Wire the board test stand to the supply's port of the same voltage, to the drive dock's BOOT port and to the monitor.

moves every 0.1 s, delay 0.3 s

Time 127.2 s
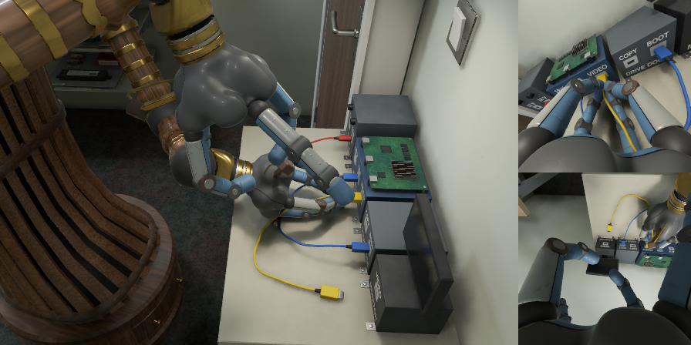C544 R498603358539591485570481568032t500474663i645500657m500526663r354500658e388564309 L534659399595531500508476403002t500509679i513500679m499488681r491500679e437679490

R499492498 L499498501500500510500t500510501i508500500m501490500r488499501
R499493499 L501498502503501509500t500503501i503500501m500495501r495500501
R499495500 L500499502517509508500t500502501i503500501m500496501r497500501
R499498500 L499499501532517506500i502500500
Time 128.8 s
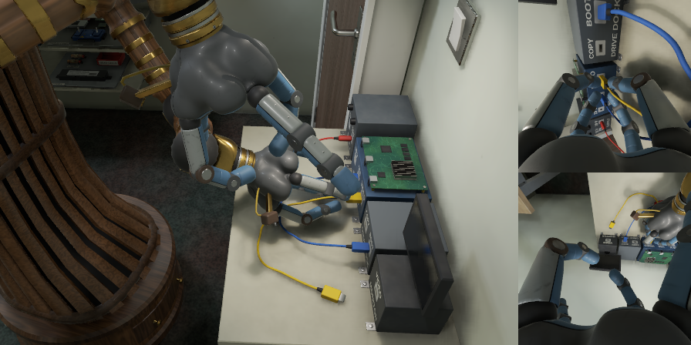C544 R498597355539591485570481568032t500474663i645500657m500526663r354500658e387561309 L533656399592539500473566430024t500522678i523500679m500478679r478500679e448673491

R499499501 L469484498499500495500
R499499501 L465488495500500495500e495500494
R499499501 L461489492500500494500e495500493
R500500503500500501500 L457489491500501494500i501500500
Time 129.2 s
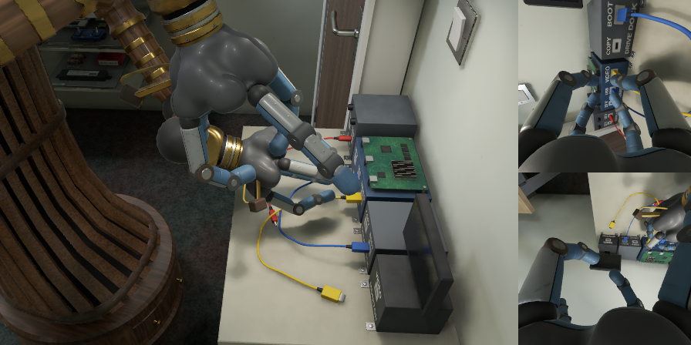C544 R498596355539591485570481568032t500474663i645500657m500526663r354500658e387561309 L528646399594533500476567429040t500530678i529500678m500471678r471500679e448673490

R501506510502500503500 L455491490500501494500
R502513519504500506500e518501507 L455492490500501494500e483504488
R504521529506500511500e529503512 L455495490500501494500e476508487
R505527536507500514500e537508515 L454495490500501493500e470509487
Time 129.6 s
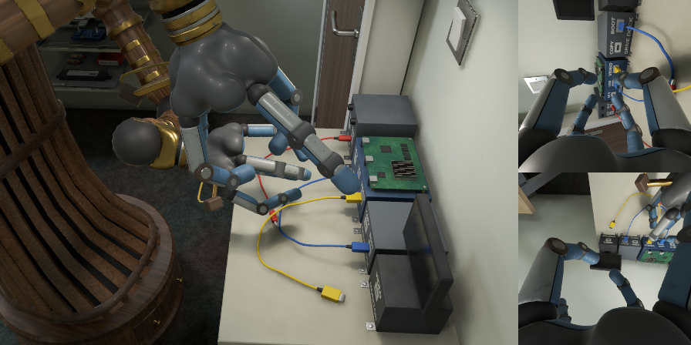C544 R498596355538591486571481568032t500474663i645500657m500526663r354500658e388561310 L511640396597525498481568429047t500534678i533500679m500467679r466500679e444675488

R506533536508499515500e538514516 L454497491500500493500e472507488
R505536533509499515500e536518516 L454498490500501493500e473506490
R504539528509499515500 L454500490500501493500e475506491
R504542525508499515500 L455500491500501493500e474505491
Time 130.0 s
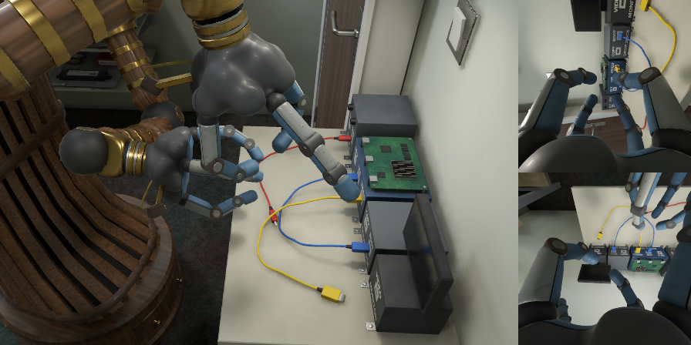C544 R499605366524597494573486567032t500474663i645500657m500526663r354500658e399563314 L490637391599516496486570430048t500534678i533500679m500466679r466500679e433678483

R503548521508500515500 L465501493500501495500e480503493
R503553518507500514500 L478501496500500497500
R502555513505499509500 L490501499
R501552509e505529504
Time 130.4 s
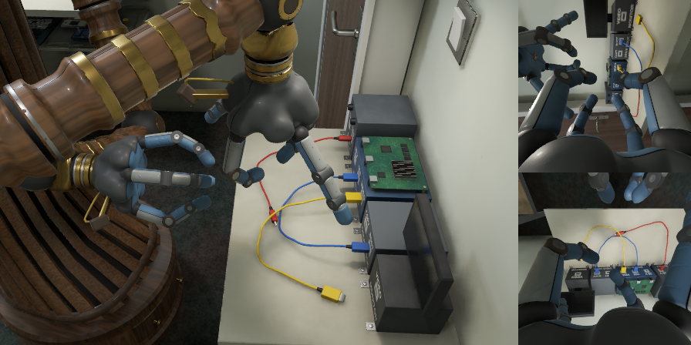C544 R501622379501600508575494566032t500474663i646500657m500526663r354500658e414572321 L470636387600506495492571430048t500534678i533500679m500466679r466500679e421681480

R499535505500500500500 L499500501
R498517503
R499507502 L499500501
hold
